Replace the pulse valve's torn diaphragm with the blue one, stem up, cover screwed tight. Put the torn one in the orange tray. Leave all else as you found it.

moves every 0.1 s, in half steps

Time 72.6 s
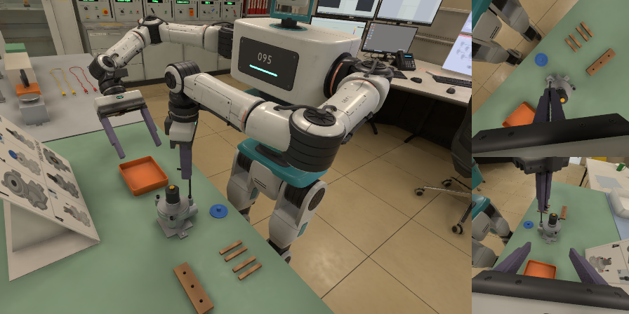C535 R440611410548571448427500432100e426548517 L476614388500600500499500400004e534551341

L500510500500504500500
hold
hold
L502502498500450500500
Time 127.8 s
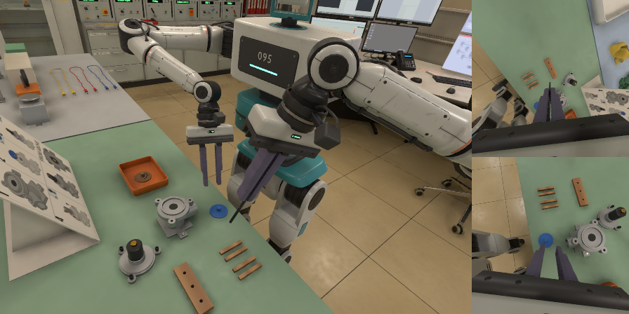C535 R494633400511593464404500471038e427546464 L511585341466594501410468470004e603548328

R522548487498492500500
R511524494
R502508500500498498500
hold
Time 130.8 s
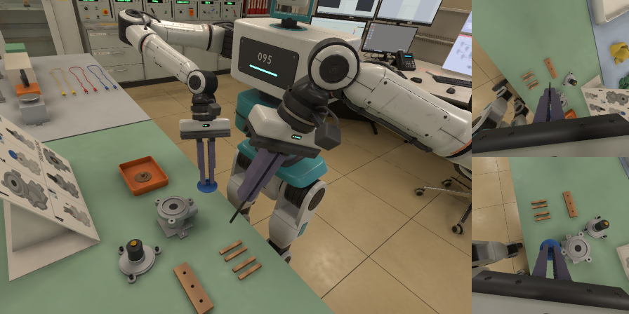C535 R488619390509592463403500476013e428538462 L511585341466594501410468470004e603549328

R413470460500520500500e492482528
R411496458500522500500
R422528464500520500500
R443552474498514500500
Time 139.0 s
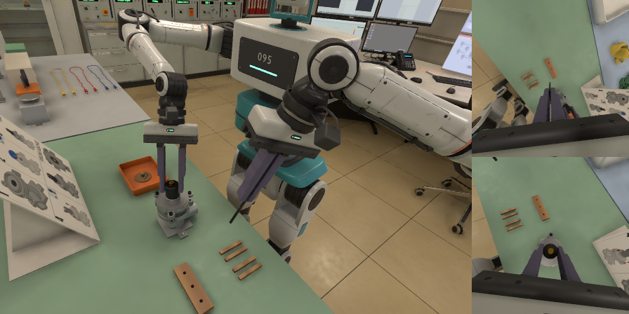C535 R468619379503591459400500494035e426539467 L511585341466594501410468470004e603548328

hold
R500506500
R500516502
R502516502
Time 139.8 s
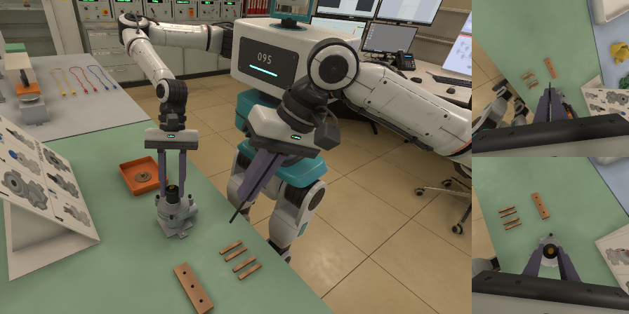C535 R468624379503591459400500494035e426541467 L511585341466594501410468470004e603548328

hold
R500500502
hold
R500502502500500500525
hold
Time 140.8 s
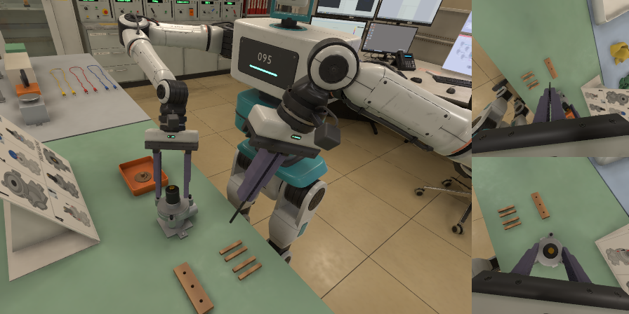C535 R468624379503591459400500494060e426541467 L511585341466594501410468470004e603548328

R499482506
R498464517500498500500 L496500501
R487450534498490498500 L482502510501500496500
R473446547495482495511 L464504522500498490500
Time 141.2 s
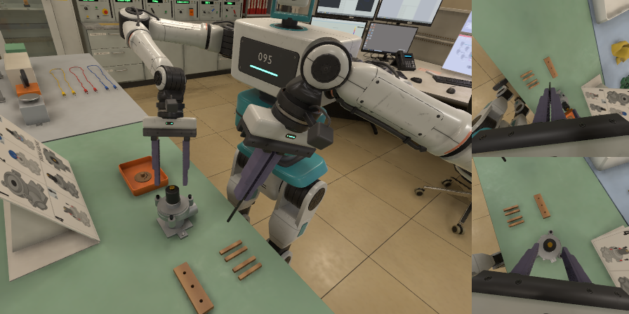C535 R466616384505590458401500489060e425538473 L508586343468595502410470470004e600548327

R457464555490470490500 L442506535499496484500
R445486557485458487523e490522629 L426508545500496480500
R439496558481456488500 L419510549500496480500
R441496556477456491525 L421510548500494480500
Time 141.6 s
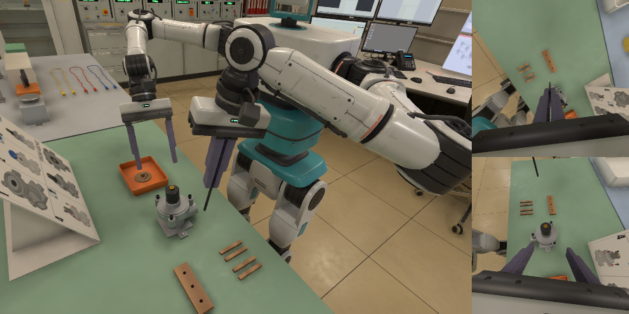C535 R453612397526583452409505460093e423542500 L492588353483599501407485467004e573546325

R441496556475456491500 L421510550500494480500e373476528
R441496558475458491505 L417510551500494480500e378460541
R452496550478466493500 L424518547499496484500e395472546
R465496534483474496500 L440532542500498490500
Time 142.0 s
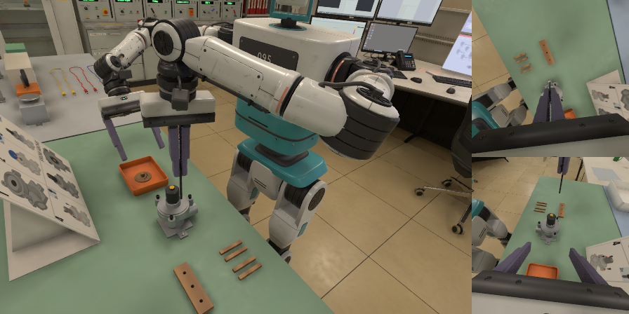C535 R442611409545572448423502436100e426550516 L475591363499600500407499463004e546540334

R481496516489486498500 L456544532499498496500
L471552525
R500500502500498500500 L482552520500500500500
L485544516
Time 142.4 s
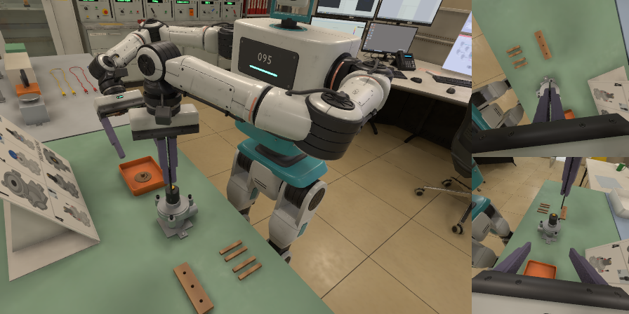C535 R440611410548570448427500432100e427551517 L469602369501600500407500463004e537544339

L490528510
hold
hold
hold
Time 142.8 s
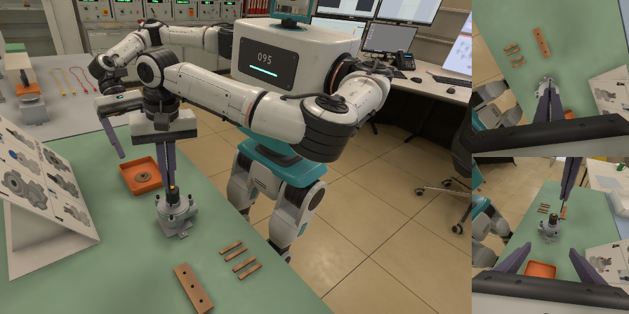C535 R440611410548571448427500432100e427551517 L468605370500600500407500463004e536546339

L500510500502518500500
L502522500502538500500
L504532499500552500500
L504534501500558502500
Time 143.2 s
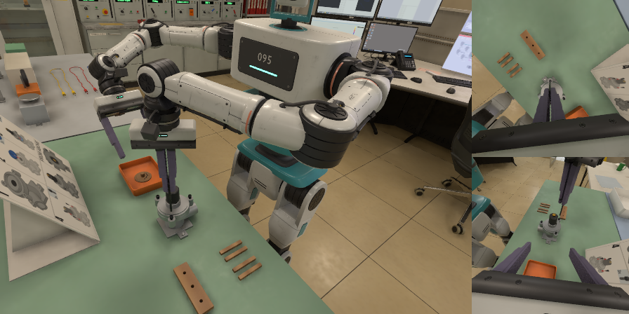C535 R440611410548571448427500432100e427551517 L469610370500600500400500493004e537548339

L502528502500544502500
L502520502500524500500
L500514500500510500500
L500512500500504500500
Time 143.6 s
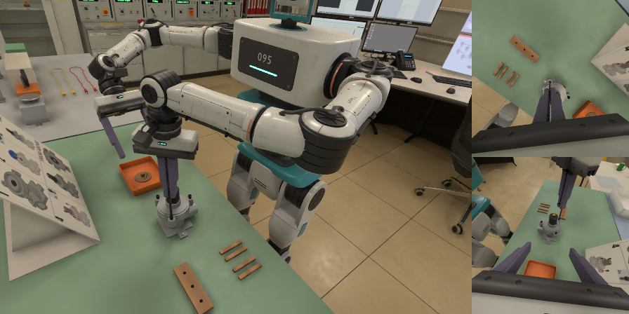C535 R440611410548571448427500432100e427551517 L469614370500600500400500510004e537551339

hold
hold
L504502499500548500500
L506502499500598500500
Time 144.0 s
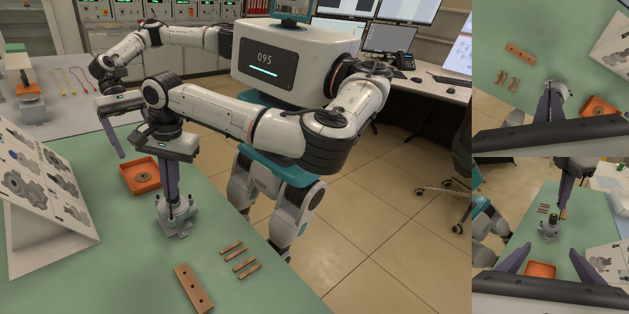C535 R440611410548571448427500432100e427551517 L469614370500600500406500535004e538551338

L507502496500614500500
L507502494500616500500
L505502493500616500500
L503502493500616500500
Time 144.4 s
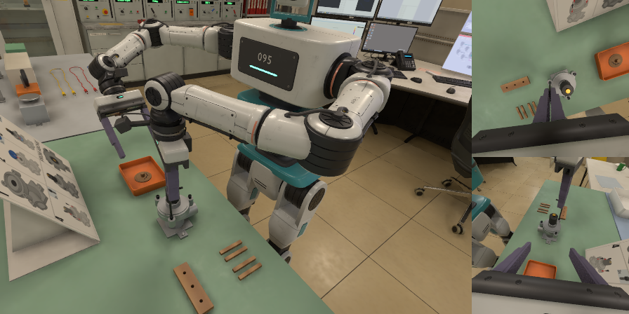C535 R440611410548571448427500432100e427551517 L471615368500600500468500595004e539551337

L500502492500616500500
L500502492500618500500
L498502492500618500500
L496502493500616500500
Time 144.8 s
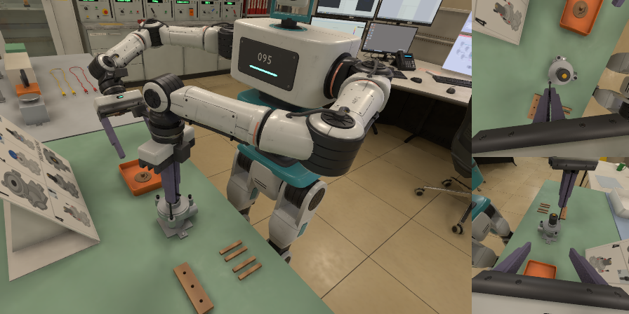C535 R440611410548571448427500432100e427551517 L470615367500600501554499584004e540550337

L495502495498616500500
L493502495498616500500
L493502497500616500500
L491502498500616500500
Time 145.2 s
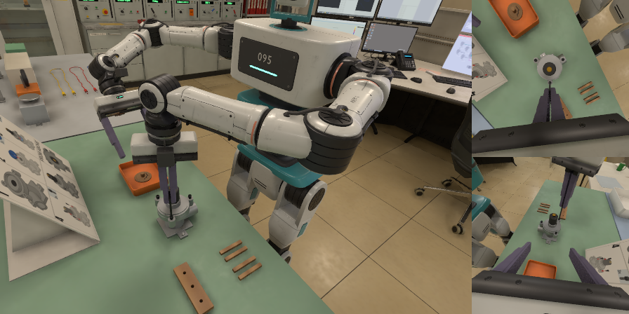C535 R440611410548571448427500432100e427551517 L469615366500600501599500512004e539550337

L492502500500616500500
L492502502500616500500
L493502504500616500500
L495502505500616502500
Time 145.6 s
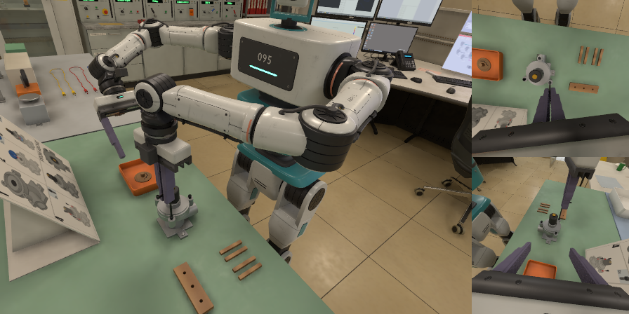C535 R440611410548571448427500432100e427551517 L467615366500600500572500430004e537550339

L495502507500616502500
L497502507500618500500
L498502509500618500500
L500502508500608500500
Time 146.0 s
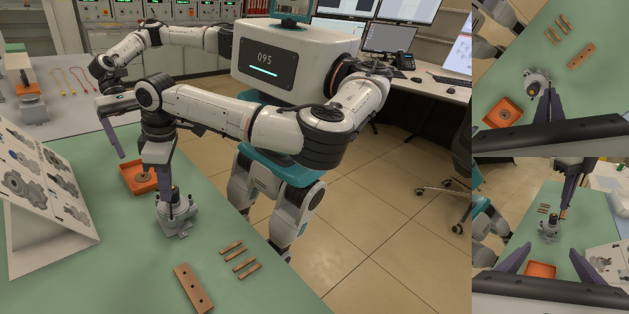C535 R440611410548571448427500432100e427551517 L467615368500600500491500400004e536549339

L501496506500566500500
L500492502500514500500
L499490496500454500500
L501494494500406500500
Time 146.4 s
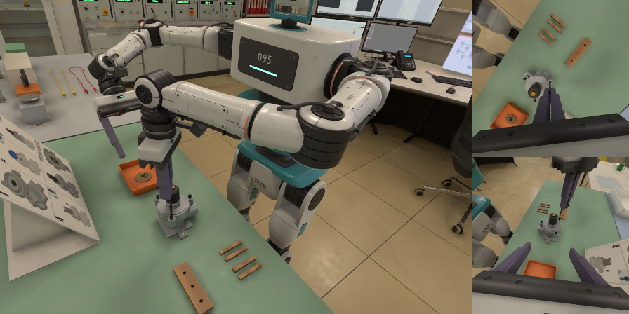C535 R440611410548571448427500432100e427551517 L467613368500600500498500400004e536549339

L500500492500388500500
L503500493500384500500
L505500495500384500500e503496497
L505500495500384500500
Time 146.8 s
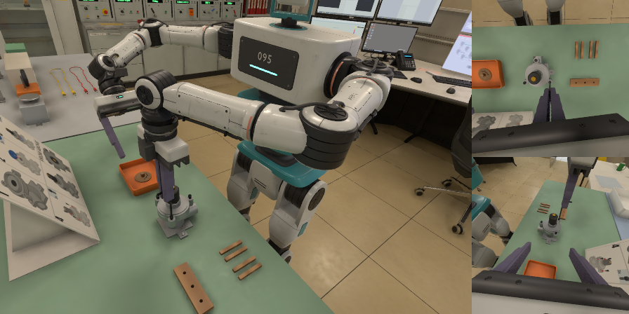C535 R440611410548570448427500432100e427551517 L468613366500600500576500435004e537548339

L505500497502384500500
L508500498502382500500
L508500498500382500500
L508500500500384500500
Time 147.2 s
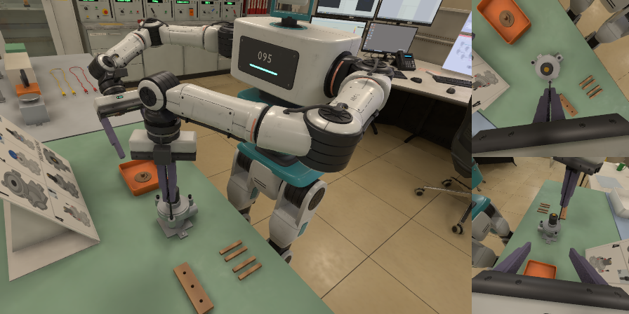C535 R440611410548571448427500432100e427551517 L469613366500600500598500519004e539549338

L507500503500384500500
L505500505500384500500
L505500505500382500500
L503500505500382500500e498496500
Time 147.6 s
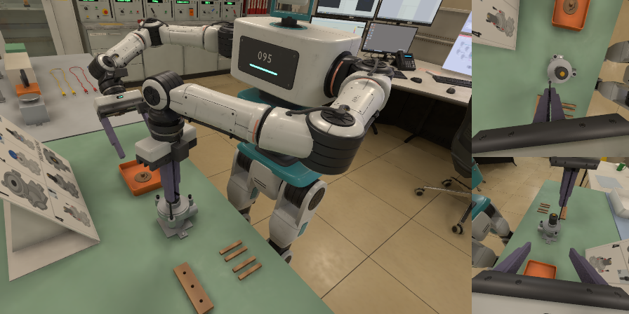C535 R440611410548571448427500432100e427551517 L471613367500600500546500589004e540549337

L502500508500384500500
L502500508502384500500
L500500508502382500500
L497500507500382498500
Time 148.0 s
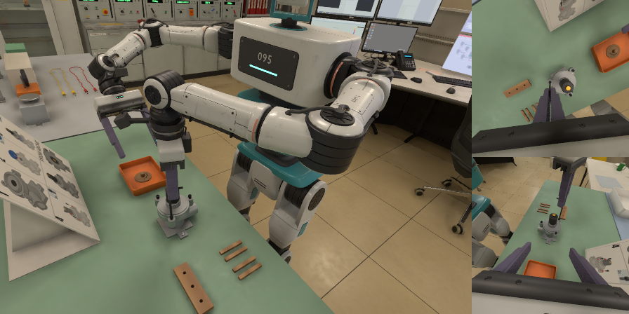C535 R440611410548571448427500432100e427551517 L471614368500600501460499592004e539549337

L495500507500384498500
L495500507500384500500
L495500503500382500500
L492500502500384500500
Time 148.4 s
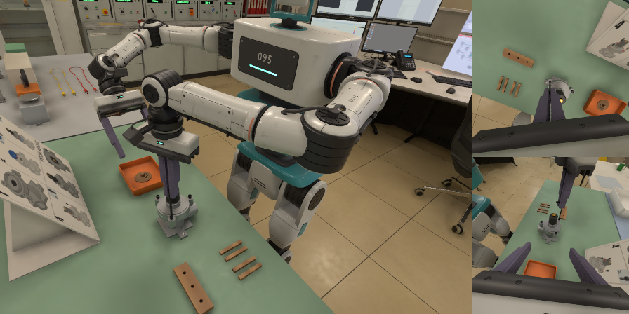C535 R440611410548571448427500432100e427551517 L469614370500600501404500526004e538550338

L492500502500396500500
L494500499500412500500
L496500499500440498500
L498500500500466498500
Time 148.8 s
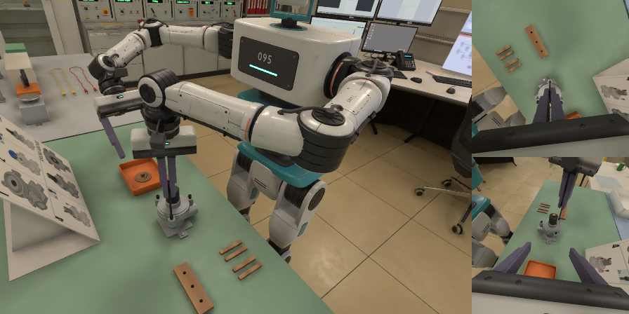C535 R440611410548571448427500432100e427551517 L468614370500600500405501470004e537550339

L500506500500486500500
L500510498
L500508500500500500500
hold
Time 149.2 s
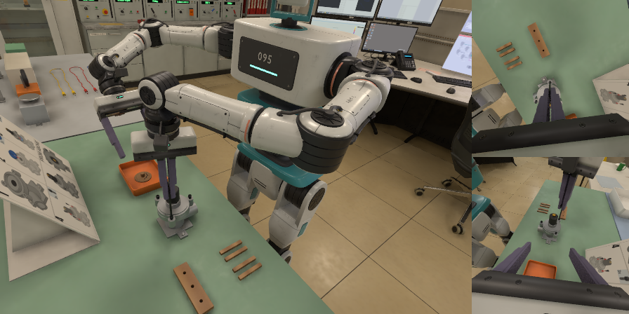C535 R440611410548571448427500432100e427551517 L468615369500600500406500466004e537551339

hold
hold
L504502501500548500500
L508502500500598500500
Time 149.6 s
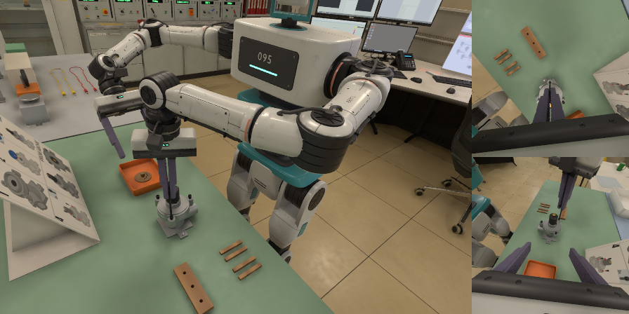C535 R440611410548571448427500432100e427551517 L469615370500600500400500491004e537551339

L508502498500616500500
L507502496500616500500
L507502496500616500500
L507502494500616500500
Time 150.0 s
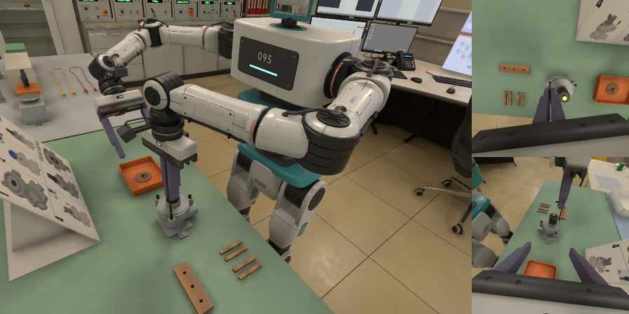C535 R440611410548571448427500432100e427551517 L470615369500600500430500572004e538550338

L505502493500616500500
L503502493500616500500
L500502492500616500500
L500502492500616500500
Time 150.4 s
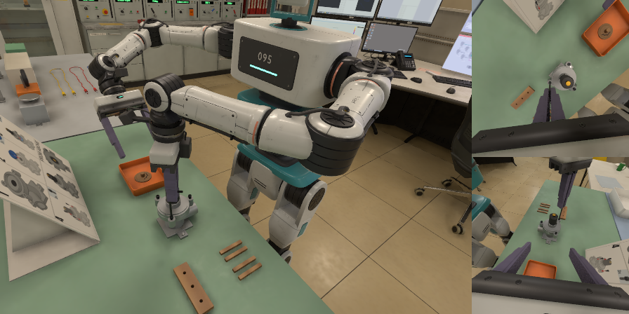C535 R440611410548571448427500432100e427551517 L471615367500600501512499599004e540550337

L498502492500616500500
L496502493498616500500
L495502495498616500500
L493502495500616500500
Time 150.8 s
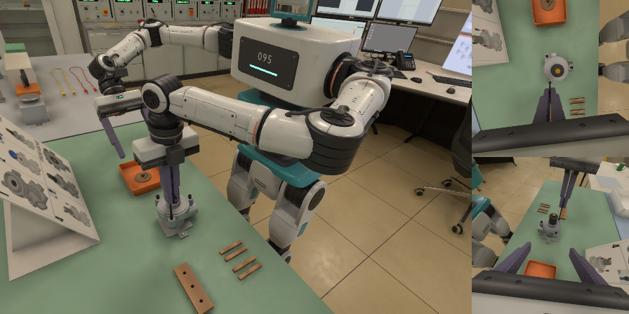C535 R440611410548571448427500432100e427551517 L470615366500600500584500554004e540550337

L493502495500616500500
L491502498500616500500
L492502500498616500500
L492502502498616500500
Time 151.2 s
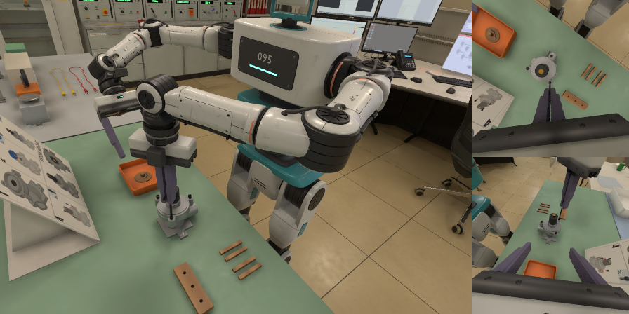C535 R440611410548571448427500432100e427551517 L468615366500600500595500468004e538549338

L493502504500616500500
L495502505500616500500
L495502507500616502500
L497502507500616500500
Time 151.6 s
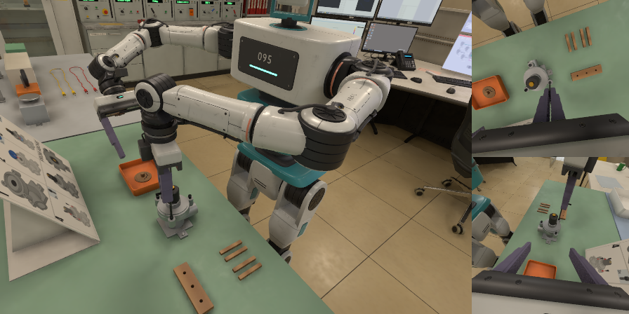C535 R440611410548571448427500432100e427551517 L467615367500600500535500406004e537549339

L498502509500616500500
L500502508500608500500
L501496504500568500500
L500492502500516500500
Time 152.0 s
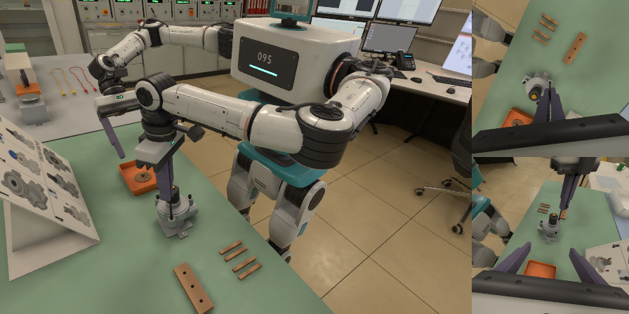C535 R440611410548571448427500432100e427551517 L467615368500600500474500403004e536549339

L500490498500454500500
L501494494500406500500
L500500492500386500500e503494497
L502500491500384500500
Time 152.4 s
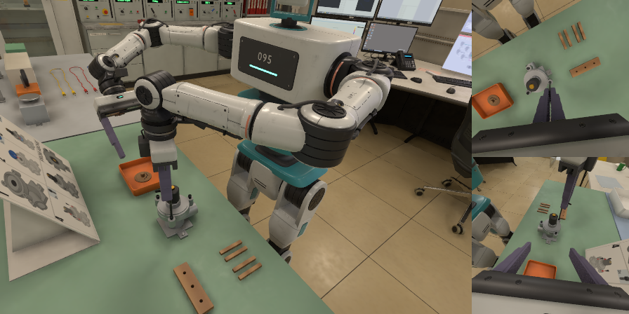C535 R440611410548571448427500432100e427551517 L467614367500600500542500409004e537548339

L505500493500384500500
L505500495500382500500
L505500497502382500500
L508500498502384500500
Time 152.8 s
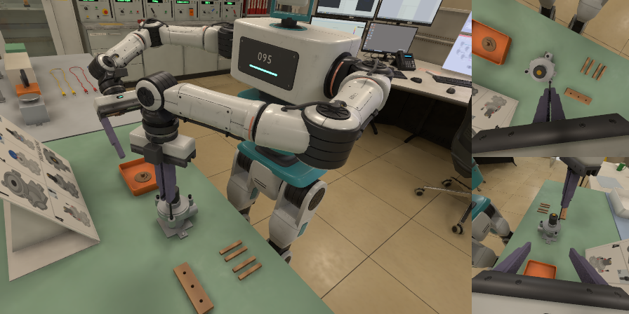C535 R440611410548571448427500432100e427551517 L468614366500600501597500476004e538548338

L508500500500384500500
L508500500500384500500
L507500503500382500500
L505500505500382500500
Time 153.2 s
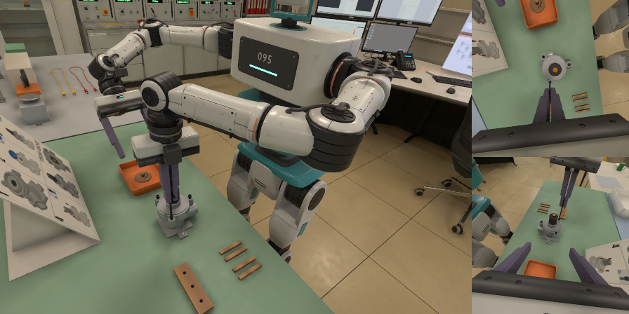C535 R440611410548571448427500432100e427551517 L470614366500600500580500561004e539548337

L505500505500384498500
L505500505502384500500
L502500508500382500500
L500500508500382500500
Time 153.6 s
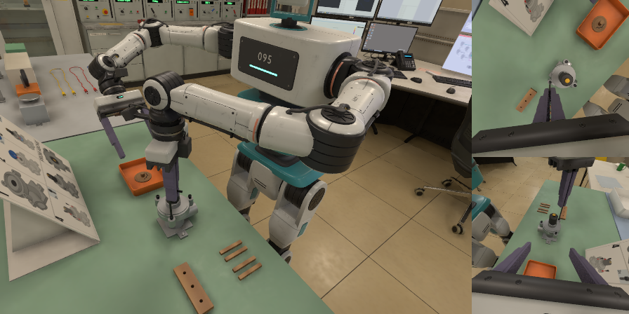C535 R440611410548571448427500432100e427551517 L471614368500600500502500600004e540549337

L500500508500384500500e496492501
L498500509500384500500e498496502
L495498507500382500500e495498503
L495500505500382498500
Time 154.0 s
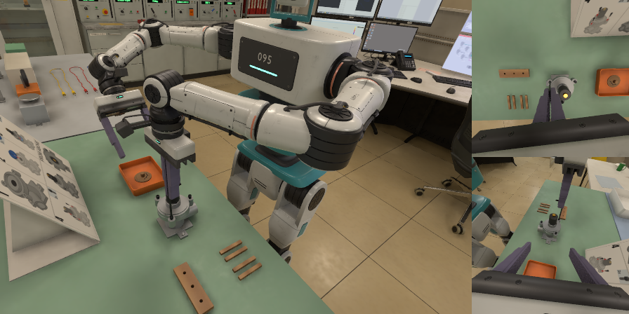C535 R440611410548571448427500432100e427551517 L470614369500600500424500564004e539548338

L493500504500384498500
L492500502500386500500
L494500499500396500500
L494500499500410500500
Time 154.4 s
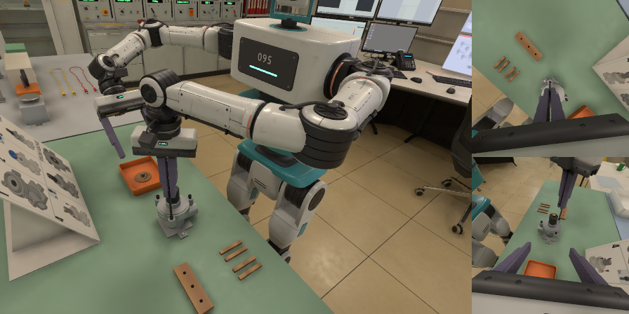C535 R440611410548571448427500432100e427551517 L469614369500600500401500488004e537548339

L496500501500438500500
L498502500500468500500
L500506500500486500500
L500510500
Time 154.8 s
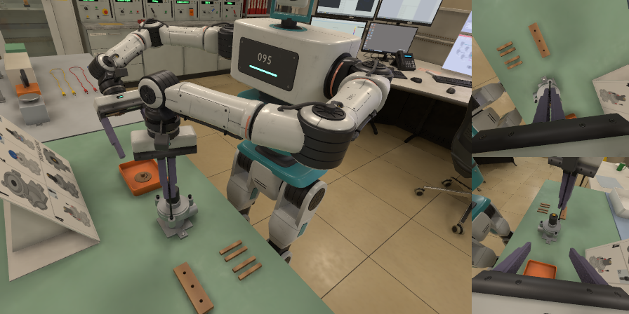C535 R440611410548571448427500432100e427551517 L468614369500600500406500465004e537549339

hold
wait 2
L500502500
L502502500500526500500
L506502501500574500500
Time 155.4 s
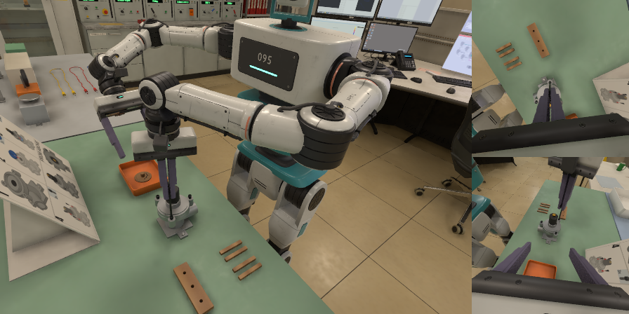C535 R440611410548571448427500432100e427551517 L468615370500600500404500473004e537549339

L508502500500606500500
L508502498500614500500
L507502496500616500500
L507502494500616500500
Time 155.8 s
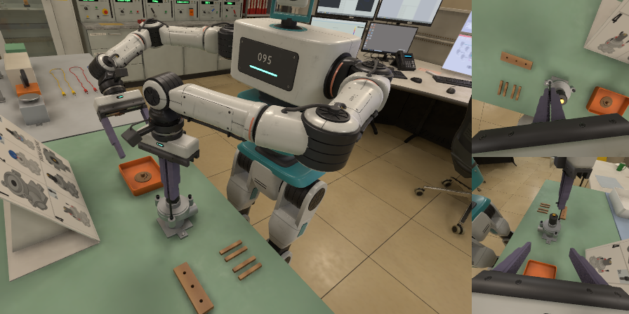C535 R440611410548571448427500432100e427551517 L470615369500600500416500554004e538549338

L505502495500616500500
L503502493500616498500
L503502493500618498500
L500502492500618500500
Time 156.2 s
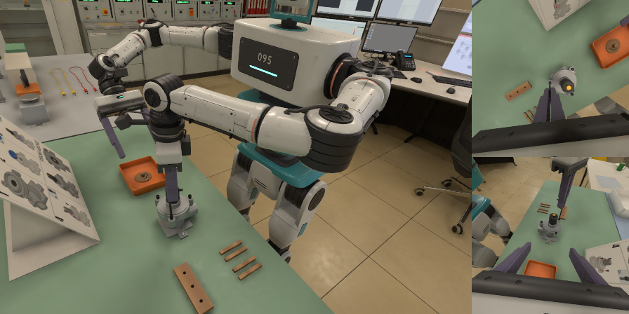C535 R440611410548571448427500432100e427551517 L471615368500600500489500599004e539549337

L500502492500616500500
L498502492500616500500
L496502493500616500500
L495502495500616500500
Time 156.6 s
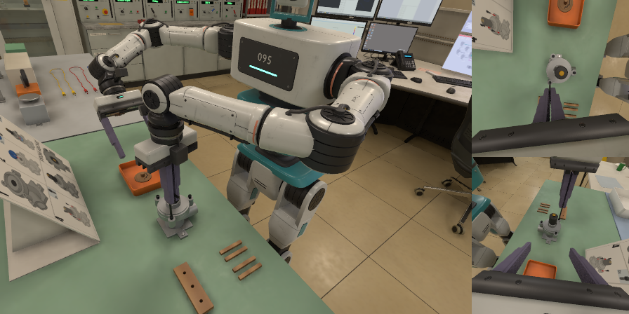C535 R440611410548571448427500432100e427551517 L470615366500600501570500571004e540549337

L493502495498616500500
L493502497498618500500
L492502500500618500500
L492502500500616500500
